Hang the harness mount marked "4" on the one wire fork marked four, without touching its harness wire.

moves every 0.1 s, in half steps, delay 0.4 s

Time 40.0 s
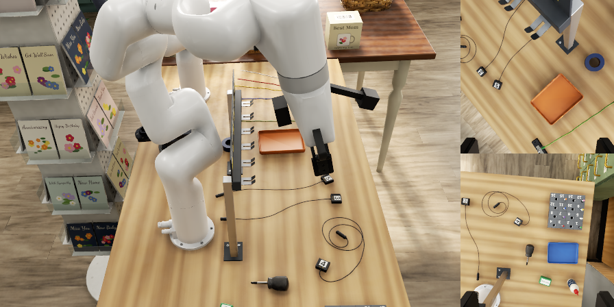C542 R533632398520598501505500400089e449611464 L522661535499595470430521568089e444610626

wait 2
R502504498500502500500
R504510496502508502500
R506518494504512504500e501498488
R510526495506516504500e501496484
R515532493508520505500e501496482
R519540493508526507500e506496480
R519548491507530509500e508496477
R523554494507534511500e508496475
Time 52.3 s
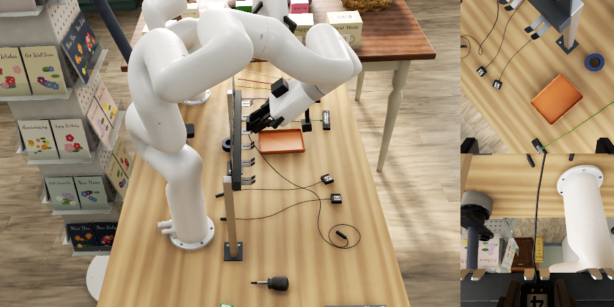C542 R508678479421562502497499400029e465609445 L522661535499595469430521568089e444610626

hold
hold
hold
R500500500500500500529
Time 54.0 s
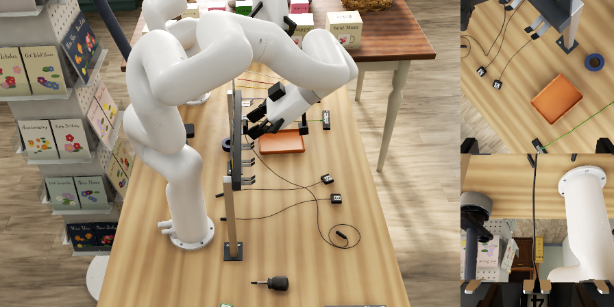C542 R507680479421562502497500400058e465609444 L522661535499595469430521568089e444610626

R548462500
R542468499
R528480498
R512490499
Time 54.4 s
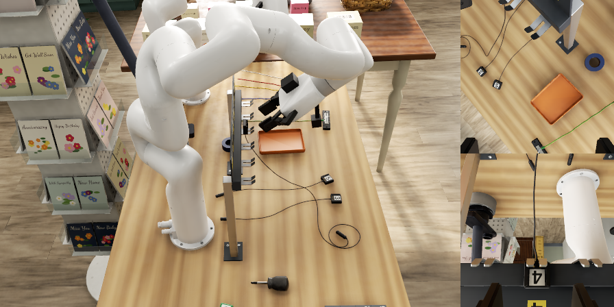C542 R515674479421562503497500400058e469609449 L522661535499595470430521568089e444610626

hold
hold
hold
hold
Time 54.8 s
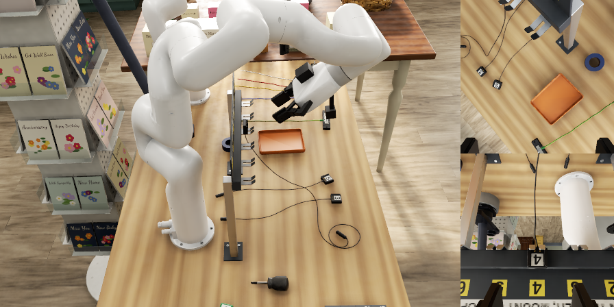C542 R523668478421562502497500400058e476610455 L522661535499595470430521568089e444610626

hold
hold
hold
hold
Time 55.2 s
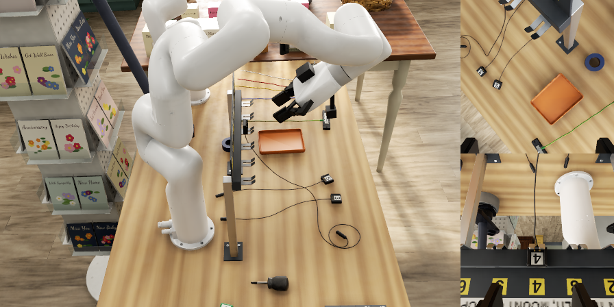C542 R523668479421562502497500400058e476610455 L522661535499595469430521568089e444610626

hold
hold
hold
hold
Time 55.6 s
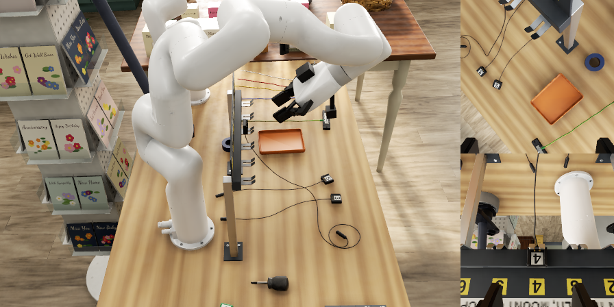C542 R523668479421562502497500400058e476610455 L522661535499595469430521568089e444610626

done
